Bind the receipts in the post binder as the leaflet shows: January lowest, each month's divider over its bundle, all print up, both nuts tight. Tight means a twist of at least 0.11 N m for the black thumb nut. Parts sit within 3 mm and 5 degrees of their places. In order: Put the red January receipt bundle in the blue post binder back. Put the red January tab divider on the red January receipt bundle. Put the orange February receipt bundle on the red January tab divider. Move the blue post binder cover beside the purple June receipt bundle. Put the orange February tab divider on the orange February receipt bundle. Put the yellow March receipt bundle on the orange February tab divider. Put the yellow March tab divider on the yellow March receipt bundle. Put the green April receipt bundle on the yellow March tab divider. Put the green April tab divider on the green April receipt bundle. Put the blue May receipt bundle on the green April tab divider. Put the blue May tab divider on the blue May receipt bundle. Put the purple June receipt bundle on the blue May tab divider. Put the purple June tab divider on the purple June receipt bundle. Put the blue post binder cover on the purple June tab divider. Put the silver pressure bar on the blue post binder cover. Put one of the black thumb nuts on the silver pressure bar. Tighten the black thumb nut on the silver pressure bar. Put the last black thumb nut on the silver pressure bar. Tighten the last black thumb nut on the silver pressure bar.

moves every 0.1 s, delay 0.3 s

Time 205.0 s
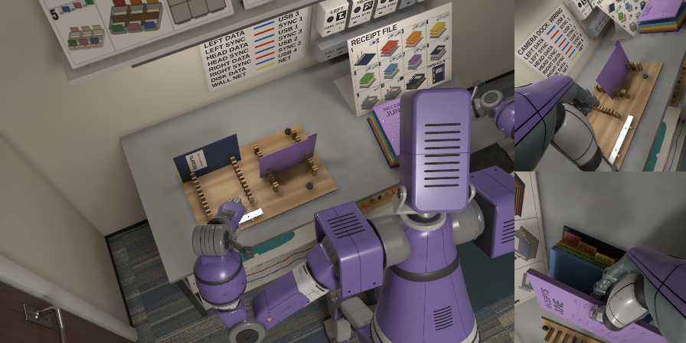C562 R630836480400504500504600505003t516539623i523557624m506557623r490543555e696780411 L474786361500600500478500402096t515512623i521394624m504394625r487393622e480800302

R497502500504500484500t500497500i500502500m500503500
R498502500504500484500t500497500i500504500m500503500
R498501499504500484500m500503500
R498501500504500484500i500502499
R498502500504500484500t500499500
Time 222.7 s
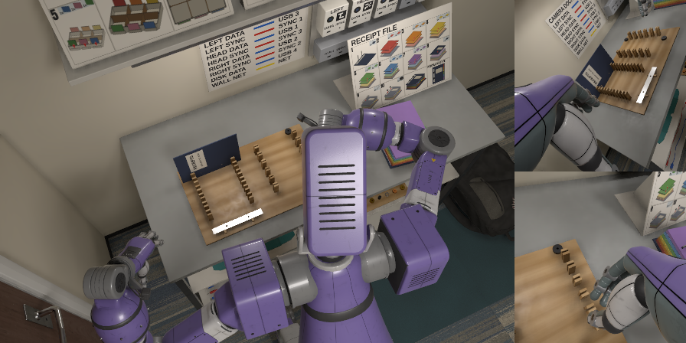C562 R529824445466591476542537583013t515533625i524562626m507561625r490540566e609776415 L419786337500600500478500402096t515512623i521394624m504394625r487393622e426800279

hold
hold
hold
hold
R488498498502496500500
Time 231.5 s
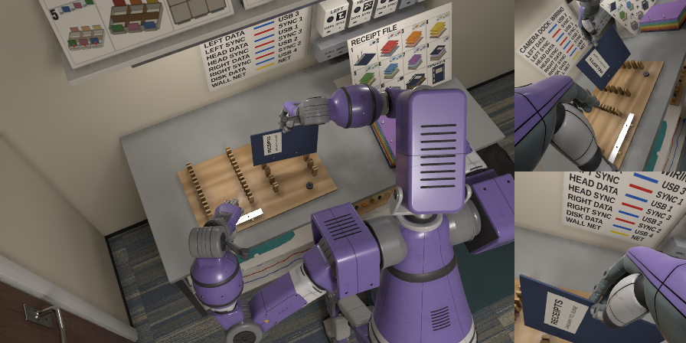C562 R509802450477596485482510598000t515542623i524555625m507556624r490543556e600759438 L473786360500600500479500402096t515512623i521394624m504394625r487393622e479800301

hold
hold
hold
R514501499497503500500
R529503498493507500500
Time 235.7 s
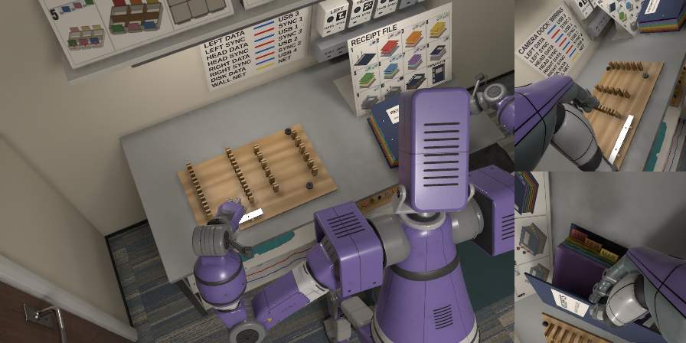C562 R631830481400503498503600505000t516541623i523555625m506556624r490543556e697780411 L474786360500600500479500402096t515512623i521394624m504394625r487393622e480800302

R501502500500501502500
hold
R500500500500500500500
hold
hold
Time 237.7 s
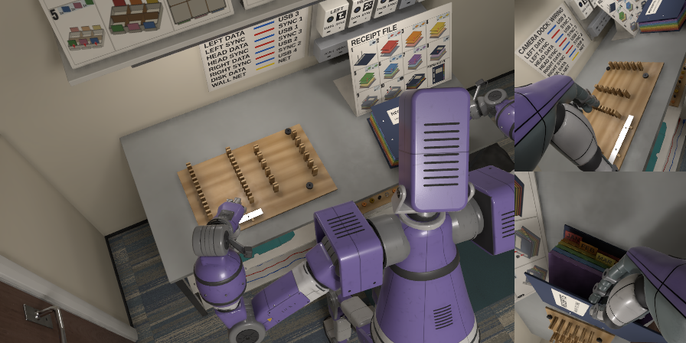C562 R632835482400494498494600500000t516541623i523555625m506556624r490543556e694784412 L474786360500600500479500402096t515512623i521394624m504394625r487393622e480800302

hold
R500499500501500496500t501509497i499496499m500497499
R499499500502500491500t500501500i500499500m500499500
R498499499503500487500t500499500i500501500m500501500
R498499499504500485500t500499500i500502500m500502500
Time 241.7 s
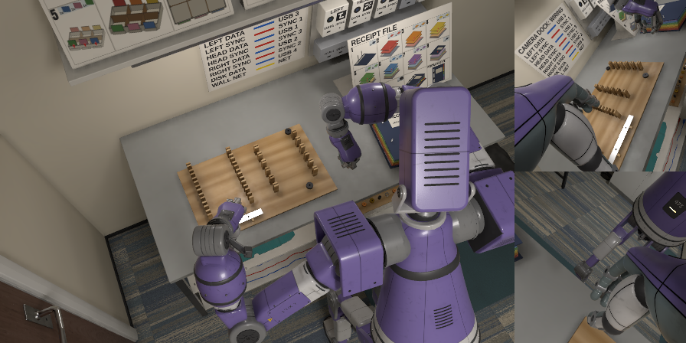C562 R554821432496599514554514417014t515532624i524562625m506561625r490540566e613763443 L474786361500600500479500402096t515512623i521394624m504394625r487393622e481800302

R471497484494512500500
R485498492497507501500
hold
R500500500
hold
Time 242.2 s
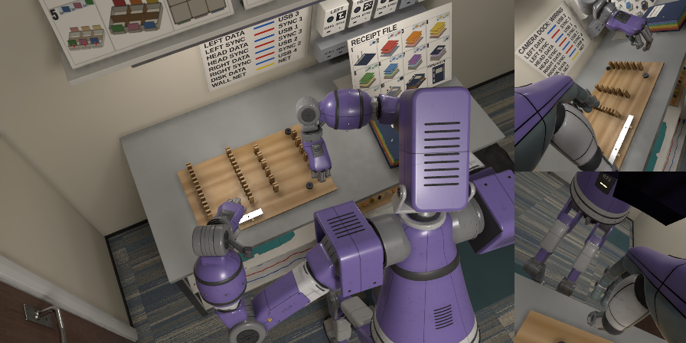C562 R535818420501600501529501404014t515532624i524562625m506561625r490540566e596767436 L474786360500600500479500402096t515512623i521394624m504394625r487393622e481800302

hold
B500503501
B501508503
B501513505
B501517507
R499500500 B502522509
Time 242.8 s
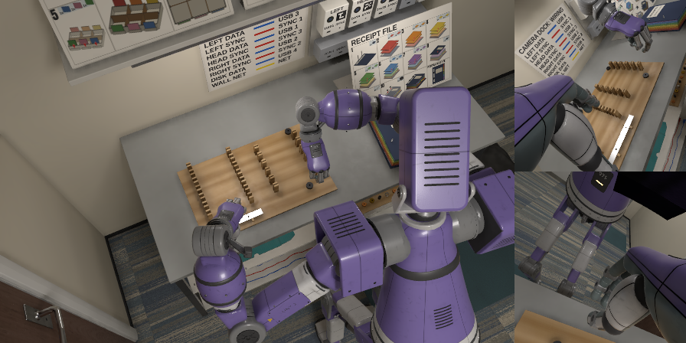C562 R534818419499600501527501404014t515532624i524562625m506561625r490540566e595767436 L474786360500600500479500402096t515512623i521394624m504394625r487393622e480800302

B502527511
B503531512
B503533513
B503535514
B503536514
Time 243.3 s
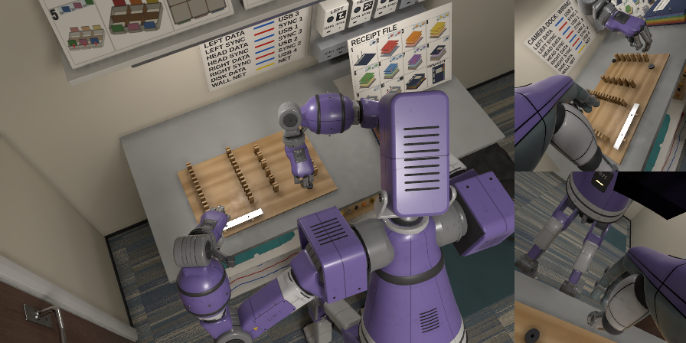C562 R520818414499600501530501405014t515532624i524562625m506561625r490540566e583767433 L462786354500600500482500402096t515512623i521394624m504394625r487393622e472800296

B503538515
B503538515
B502537515
B502535514
B503532513
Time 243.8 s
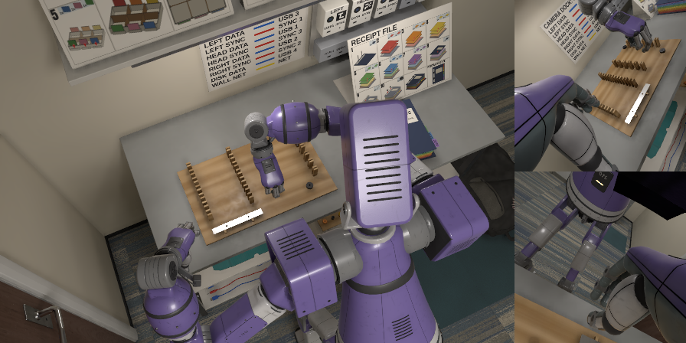C562 R497818406499600501536501407014t515532624i524562625m506561625r490540566e559767428 L442786342500600500487500401096t515512623i521394624m504394625r487393622e456800286

B503530512
B502526510
B502523509
B501518507
B501513505
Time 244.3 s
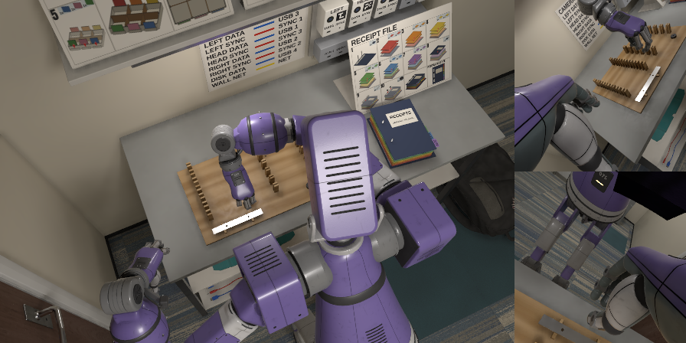C562 R476818397500600501540501408014t515532624i524562625m506561625r490540566e537767422 L425786330500600500492500400096t515512623i521394624m504394625r487393622e441800274

B501507503
hold
hold
hold
hold
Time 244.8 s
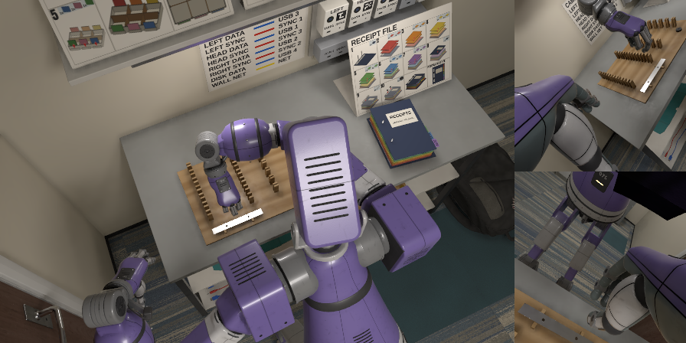C562 R468818392500600501542501409014t515532624i524562625m506561625r490540566e526767418 L418786325500600500494500400096t515512623i521394624m504394625r487393622e433800268

hold
R500502500 L500502500
R500508500e500511501 L500507500e500508503
R500517500499500500500e500522503 L500516500499500500500e499516504
R500522500e500529504 L500522501e500521502
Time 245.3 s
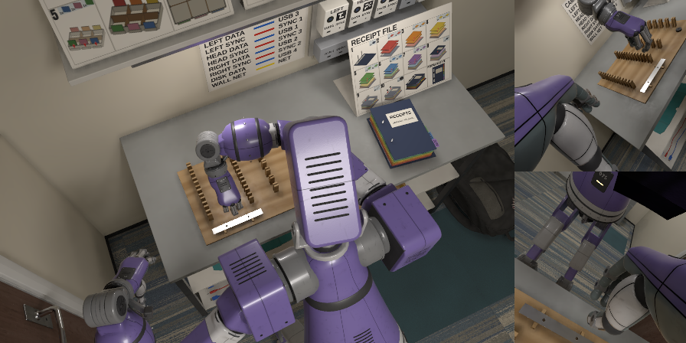C562 R468818393499600501542501409014t515532624i524562625m506561625r490540566e526767419 L418786325500600500494500400096t515512623i521394624m504394625r487393622e434800269

R500522500e501528504 L500522501e501522500
R500518500501500500500e501524504 L500518500501500500500e500520500
R500511501e500517503 L500512499e500514501
hold
R500499500
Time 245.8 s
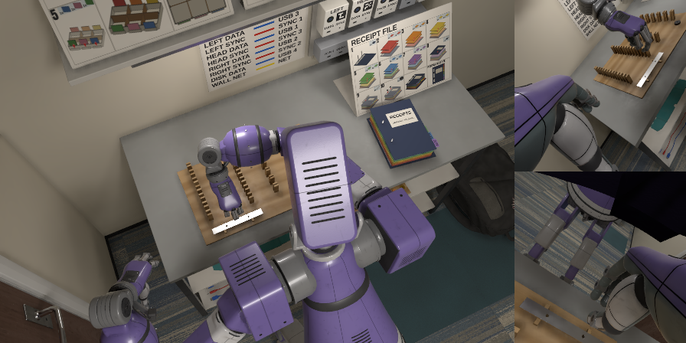C562 R468828392500600500542500409014t515532624i524562625m506561625r490540566e526778420 L418795325500600500494499400096t515512623i521394624m504394625r487393622e434808269

hold
hold
hold
R501513500t500495500i500505500m500506501e501501501
R501526501t500492500i500508500m500509501e501507500
R501533501e501516498
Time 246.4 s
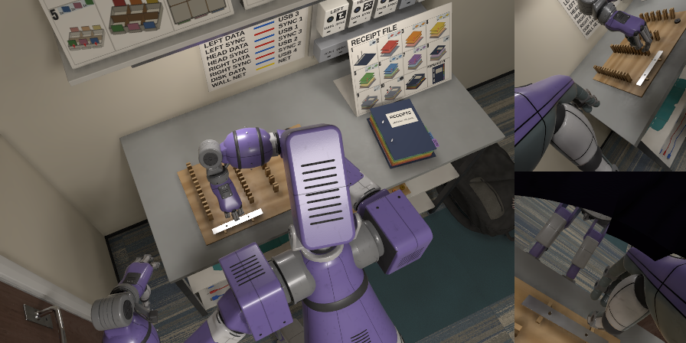C562 R468829393500600501542501409014t515532624i524562625m506561625r490540566e526782420 L418797325500600500494500400096t515512623i521394624m504394625r487393622e434811270

R501535501t500495500
R501538500t500498500
R500536500
R500530500
R500520500
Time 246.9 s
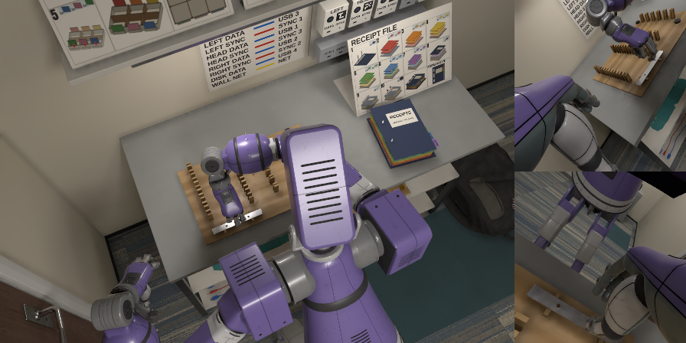C562 R469842393500600500542500409030t515524624i524569625m506570626r490540566e526788420 L418797325500600500494500400096t515512623i521394624m504394625r487393622e434811270

R500511500
hold
hold
Rm501500500
Rt500503500i500497500m501497500
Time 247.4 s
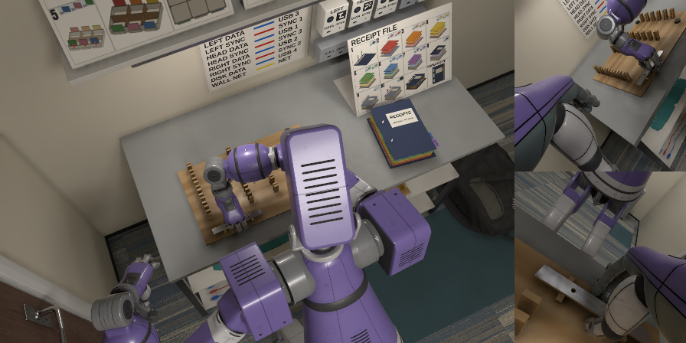C562 R469856393500600500542500409031t515524624i524570625m506570625r490540566e526794418 L418797325500600500494500400096t515512623i521394624m504394625r487393622e434811269

Rt500505500i500495500m500495500
Rt500505500m500495500
Rt500505500i500494500m500495500
R500500501t500504500i500493500m500495500
R500493501501501500500t500504500m500495500
R500482501t500502500i499493500m500499500
R500466500500503500500t500503499i499498499m500498499
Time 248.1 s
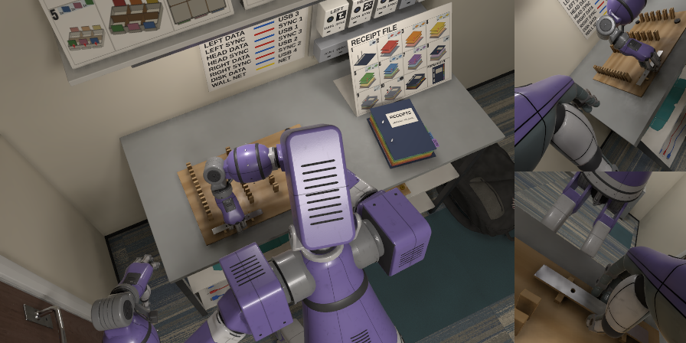C562 R469855393500600500542500409022t515529624i524567626m506565625r490540566e526794418 L418797325500600500494500400096t515512623i521394624m504394625r487393622e434811269

R502455500500506500500t500508498i499496498m500497498r500500499
R512455506500511500500t501512497i499495498m499494498r500500497
R523463513500515500500t501513496m499494498
R536478519499519500500i499494499r500500497
R545492523499521500500i499493498r500500497
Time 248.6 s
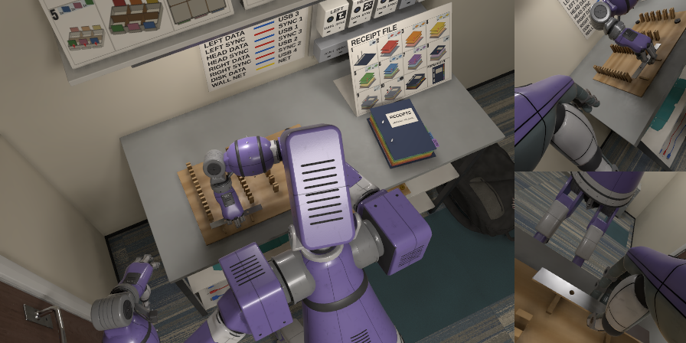C562 R469843393499600501537501407017t515530625i524562626m507562625r490540566e528788421 L418797325500600500494500400096t515512623i521394624m504394625r487393622e434811270

R549499526499522500500
R549500526499522500500r500500497
R549501526499523500500
R549501526499522500500r500501497
R550500526500522499500
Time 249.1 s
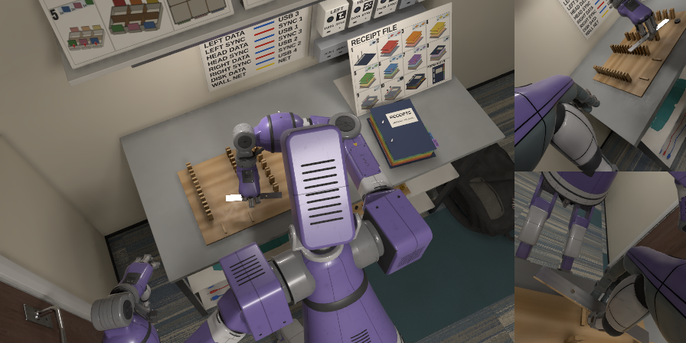C562 R485832407499600501504501400015t515531624i524561626m506562626r490540561e553783434 L418797325500600500494500400096t515512623i521394624m504394625r487393622e434811270

R548500525500522499500
R549500526500523500500r500501498
R550500526499522500500e547494479
R549498526499522500500
R547497525500522500500
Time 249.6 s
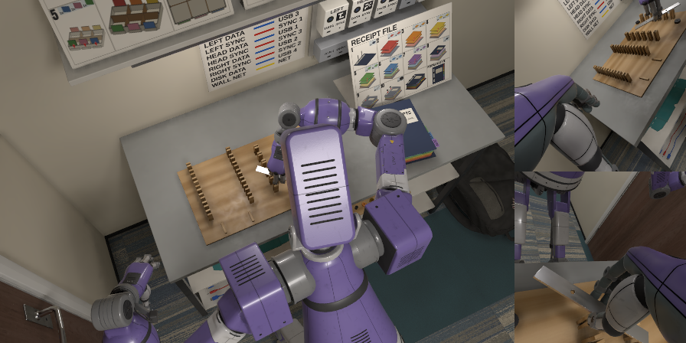C562 R508832425500600501463501407015t515531624i524561626m506562626r490541558e585783435 L418797325500600500494500400096t515512623i521394624m504394625r487393622e434811270

R548496526500522499500
R549495526500522499500
R548495525500522500500
R547495525500521500500
R540495521500518500500
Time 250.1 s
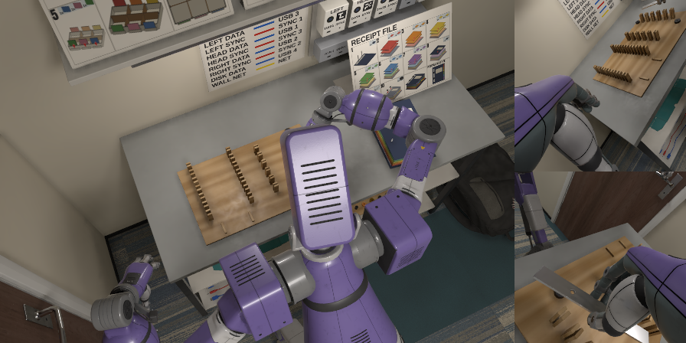C562 R531831444500600500428500430015t515531624i524561626m506562626r490542556e609781427 L418797325500600500494500400096t515512623i521394624m504394625r487393622e434811270

R528496515500513499500
R515498508501507499500
hold
R500500500500500500500
hold
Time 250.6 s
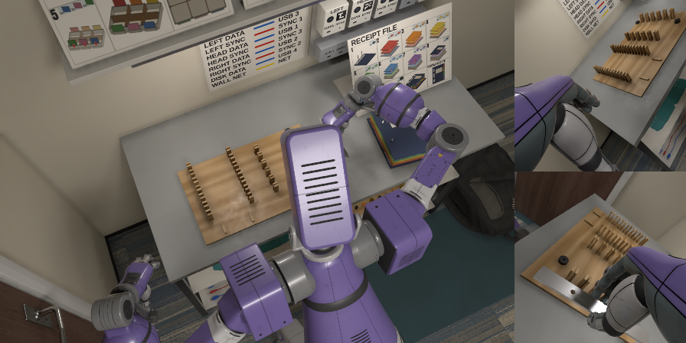C562 R551829459500600499409500458015t515531624i524561626m506562626r490542556e621780420 L418797325500600500494500400096t515512623i521394624m504394625r487393622e434811270

hold
B500499500
B500496498
B500490495
B501483491
B501477487
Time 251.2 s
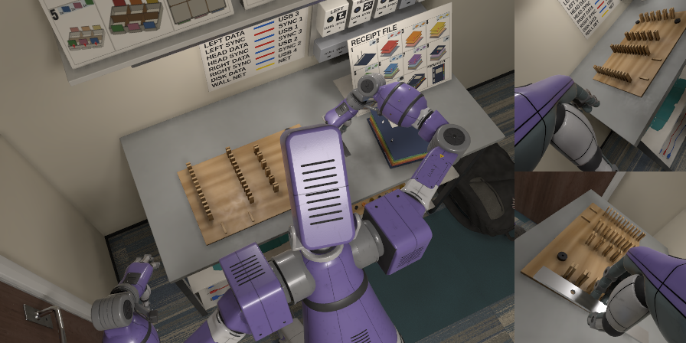C562 R552829460500600500408500460015t515531624i524561626m506562626r490542556e622780420 L418797325500600500494500400096t515512623i521394624m504394625r487393622e434811270

B501472485
B500468483
B500466482
B501465481
B501467482
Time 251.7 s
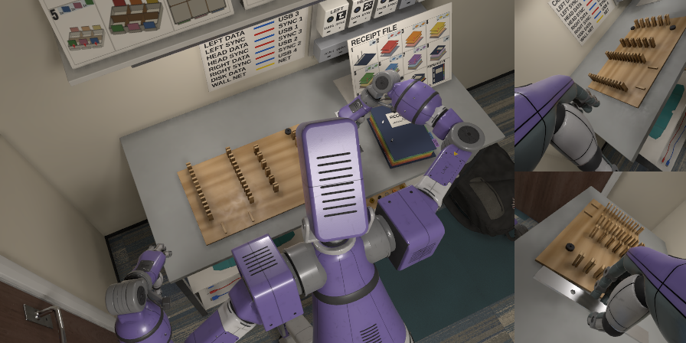C562 R565829464500600500407500464015t515531624i524561626m506562626r490542556e634780421 L427797334500600500490500400096t515512623i521394624m504394625r487393622e440811278

B501470484
B500475487
B500480490
B500487493
B500493496
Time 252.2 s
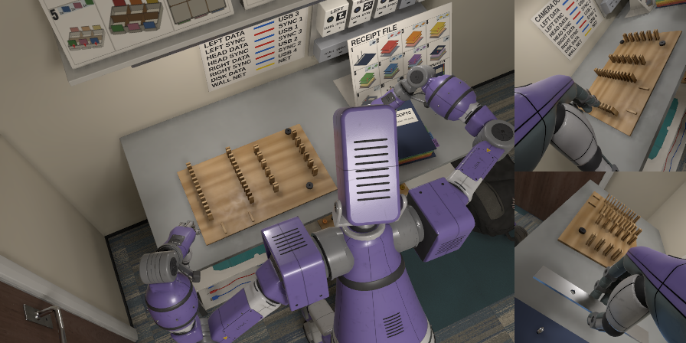C562 R591829470500600500405500470015t515531624i524561626m506562626r490542556e656780423 L444797350500600500484500401096t515512623i521394624m504394625r487393622e454811293

hold
hold
hold
hold
R500508500500500501500
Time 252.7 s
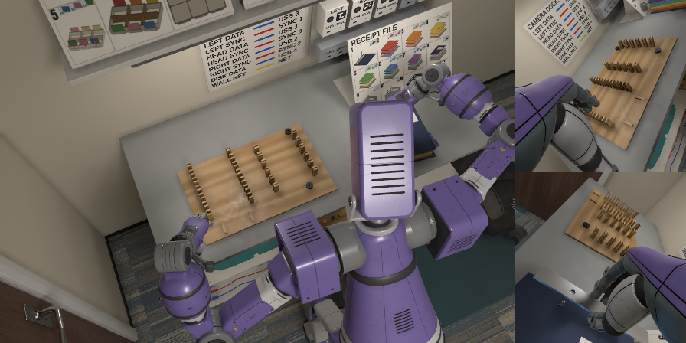C562 R600829472500600500404500472015t515531624i524561626m506562626r490542556e664780423 L451797355500600500482500402096t515512623i521394624m504394625r487393622e459811297

R499516500500500502500
R500519500499500502500
R500517501500501502500
R500511501
hold
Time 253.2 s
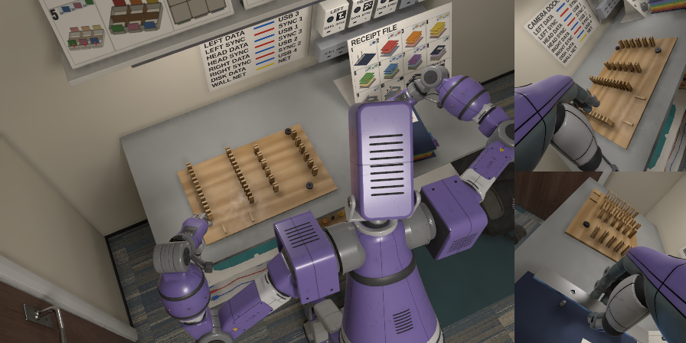C562 R600832472499600500404499472015t515531624i524561626m506562626r490542556e664781423 L450797355500600500482500402096t515512623i521394624m504394625r487393622e459811297

hold
hold
R500502500
R499505500500499500500
R499507500
R500506500
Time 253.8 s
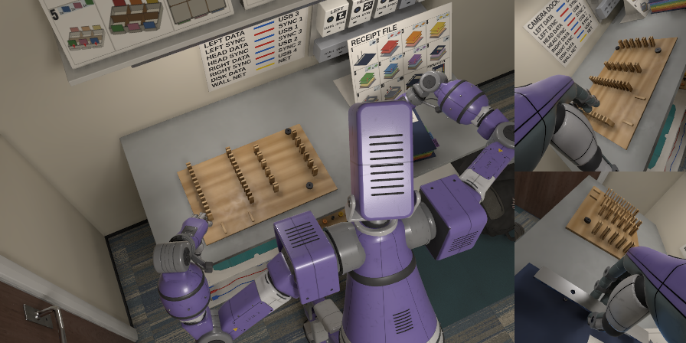C562 R599837472497600500404497473015t515531624i524561626m506562626r490542556e664782422 L450797355500600500482500402096t515512623i521394624m504394625r487393622e459811297

R500503500
hold
hold
R500502500t500506499i500497499m500497499
R500504500t500499500i500499500m500499500
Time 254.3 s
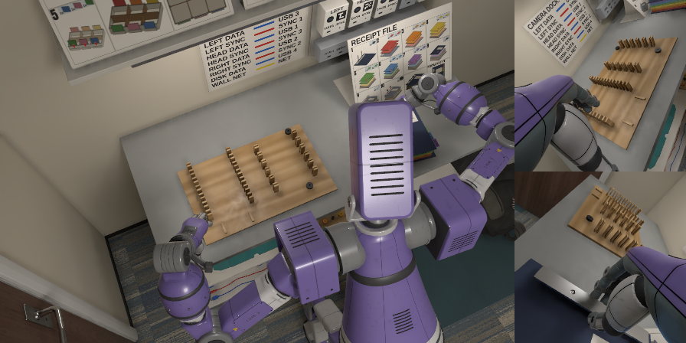C562 R599840472497600500404497472015t515531624i524561626m506562626r490542556e664783423 L450797355500600500482500402096t515512623i521394624m504394625r487393622e459811297

Ri500501500m500501500
R500499500t500499500i500502500m500502500
R500487500t500499500i500503500m500503500
R497477500t500498500i500503500m500503500
R480479503500502500500t500492500i500509500m500509500r500499504
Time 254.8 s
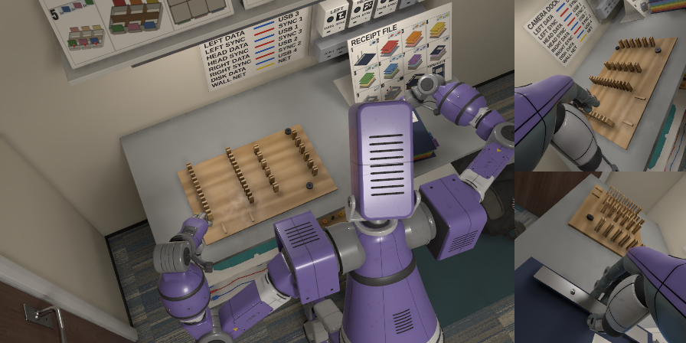C562 R599841472497600500404497472018t515529624i524562626m506562626r490542556e664784423 L450797355500600500482500402096t515512623i521394624m504394625r487393622e459811297

R460488508499504499500t500493500r500499505
R447495510500504499500r500500506
R444498511500504500500r500499506
R443500510500504500500r500499505e468499526
R445500510501504500500m500500499e467497524
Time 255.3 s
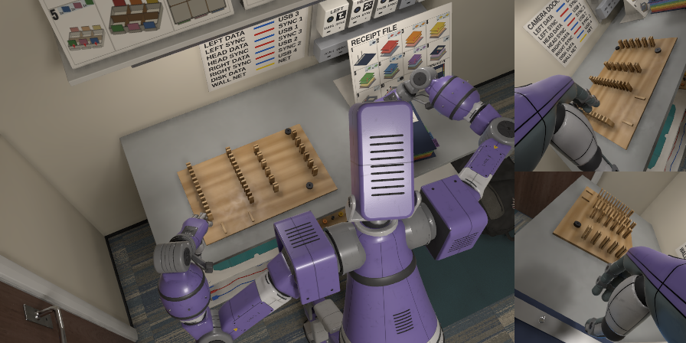C562 R588833473498600499403498475034t514522624i524571626m506572626r490541560e660782426 L450797355500600500482500402096t515512623i521394624m504394625r487393622e459811297

R444500511501505500500
R444500511500505500500
R443500510500504500500
R445500510501504500500
R444500511501505500500
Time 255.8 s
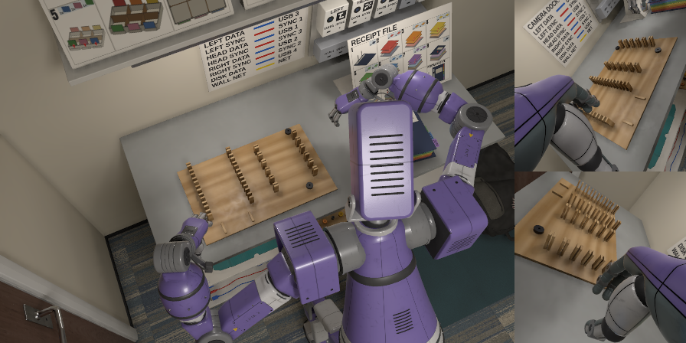C562 R557832477499600499401498483036t514521624i524572626m506572625r490540566e642782438 L450797355500600500482500402096t515512623i521394624m504394625r487393622e459811297

R443500511501505500500
R444501511501504500500
R448505510501504499500
R462517507501504500500
R478529505501503500500
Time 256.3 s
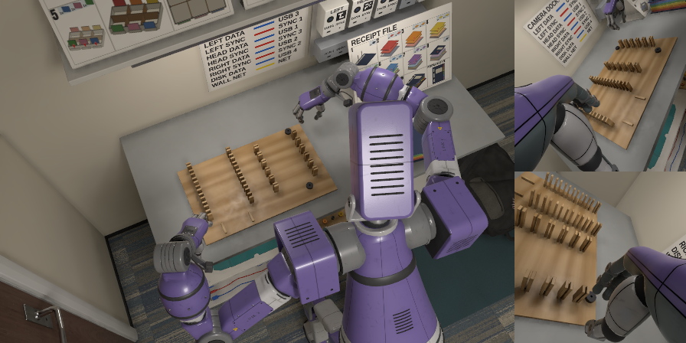C562 R527832480499600499400499491036t514521624i524572626m506572625r490540566e616782446 L450797355500600500482500402096t515512623i521394624m504394625r487393622e459811297

R492533503
R498528501
R500517500
hold
hold
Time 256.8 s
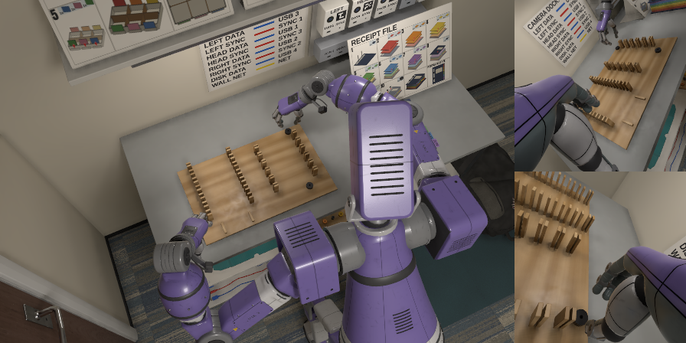C562 R513844482500600500400500496036t514521624i524572626m506572625r490540566e597787445 L450797355500600500482500402096t515512623i521394624m504394625r487393622e459811297

hold
R501511500
R500521500
R500522500
R500516500
R500509500
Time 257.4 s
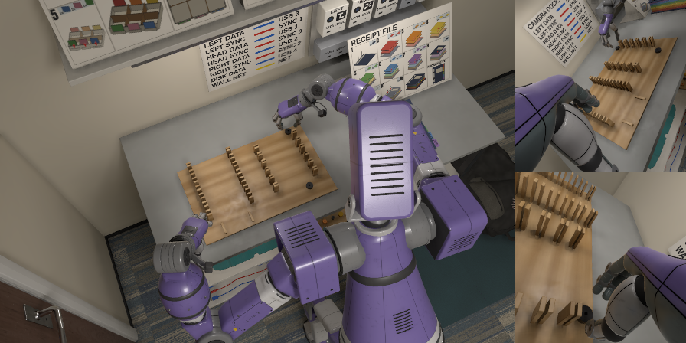C562 R513848482500600500400500496036t514521624i524572626m506572625r490540566e596790444 L450797355500600500482500402096t515512623i521394624m504394625r487393622e459811297

hold
hold
hold
Rt501506500i500493499m500495500
Rt501511500m500490500
